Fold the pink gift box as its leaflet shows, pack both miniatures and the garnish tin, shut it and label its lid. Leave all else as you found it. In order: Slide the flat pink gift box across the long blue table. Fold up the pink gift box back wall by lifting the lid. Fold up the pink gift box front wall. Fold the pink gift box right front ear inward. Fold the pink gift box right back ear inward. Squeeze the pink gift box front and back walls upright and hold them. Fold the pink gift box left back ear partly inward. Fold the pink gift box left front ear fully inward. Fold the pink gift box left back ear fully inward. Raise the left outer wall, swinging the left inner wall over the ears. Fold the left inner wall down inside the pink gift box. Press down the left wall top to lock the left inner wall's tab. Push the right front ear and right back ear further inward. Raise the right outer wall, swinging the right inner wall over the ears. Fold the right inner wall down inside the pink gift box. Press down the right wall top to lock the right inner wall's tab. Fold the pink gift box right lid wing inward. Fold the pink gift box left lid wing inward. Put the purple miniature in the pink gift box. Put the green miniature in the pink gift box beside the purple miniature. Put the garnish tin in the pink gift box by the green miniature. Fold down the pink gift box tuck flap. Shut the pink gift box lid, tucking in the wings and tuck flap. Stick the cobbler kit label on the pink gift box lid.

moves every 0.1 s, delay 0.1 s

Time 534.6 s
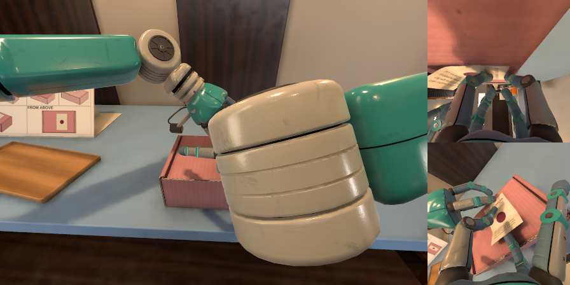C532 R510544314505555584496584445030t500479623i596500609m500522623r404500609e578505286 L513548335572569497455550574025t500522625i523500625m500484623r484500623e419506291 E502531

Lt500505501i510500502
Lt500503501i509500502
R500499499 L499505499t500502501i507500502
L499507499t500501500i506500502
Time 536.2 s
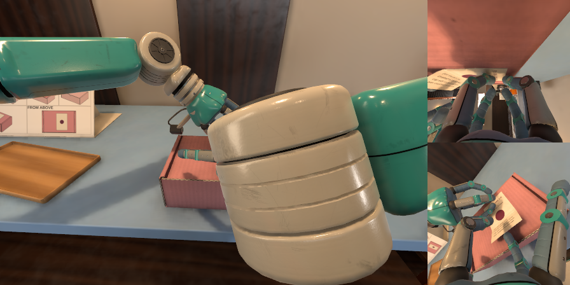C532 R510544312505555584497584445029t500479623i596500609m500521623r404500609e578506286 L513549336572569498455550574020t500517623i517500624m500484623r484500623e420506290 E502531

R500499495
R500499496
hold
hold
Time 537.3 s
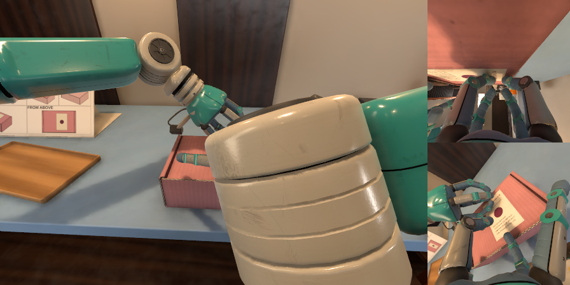C532 R510544310505555584497584445029t500479623i596500609m500521623r404500609e577507286 L513550336572569498455550574019t500516623i516500623m500484623r484500623e420506290 E502531

R517488495493500500500
R533479493486501500500 Lt500499499
R542478496485501500500
R544481501486500501500
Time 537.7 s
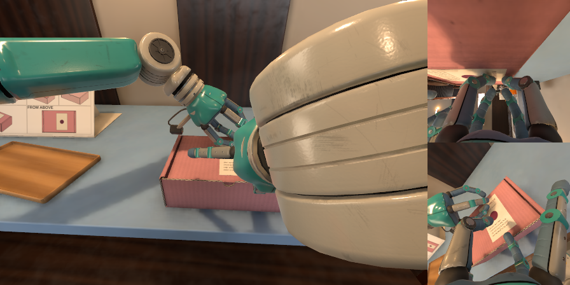C532 R517540308505563577496577437029t500479623i596500609m500521623r404500609e585504286 L513550336572569498455550574019t500516623i516500623m500484623r484500623e420506290 E502531

R544485506487500501500
R545487509488500500500
R545488510488500500500 Lt500499500
R545488510488500501500
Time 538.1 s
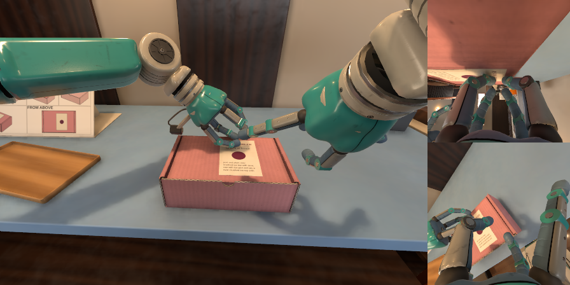C532 R539533310504579561496562421029t500479623i596500609m500521623r404500609e612491279 L513550336572569498455550574019t500516623i516500623m500484623r484500623e420506290 E502531

R545488510488500501500
R543488509489500500500 Li505500502
R526492505494500500500
R509497501
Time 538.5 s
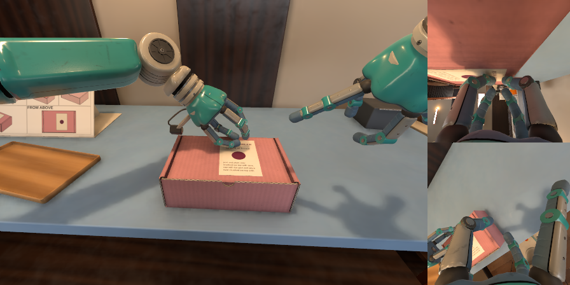C532 R556530314503587549495549413029t500479623i596500609m500521623r404500609e624483270 L513550336572569498455550574019t500516623i516500623m500484623r484500623e420506290 E502531

R501499500
R500499500500501500500
hold
R500499499500500500500 Lt500499501
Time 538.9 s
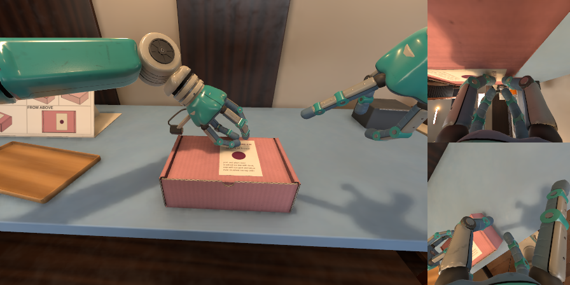C532 R558529315503588547495547412029t500479623i596500609m500521623r404500609e626481269 L513550336572569498455550574019t500516623i516500623m500484623r484500623e420506290 E502531

L500503496
L499494496498501502500
L497485493498501503500t500499500i505500502
L497485480i502500501
